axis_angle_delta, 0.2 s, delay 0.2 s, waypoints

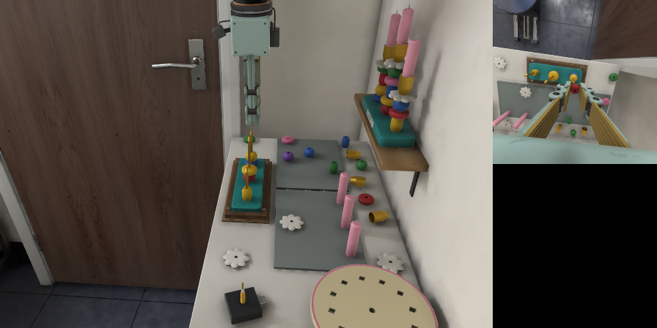R 654 629 178, 2 1 -100, 0 100 1, 22. Base. Camera 711 -254 599, -7 84 -54, 100 8 -1

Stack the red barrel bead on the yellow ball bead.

position: -0.4 -0.4 -1.0; rotation: -0.55 0.78 0.31 1.2; gripper: 1.5
base: 0.0 0.0 0.0
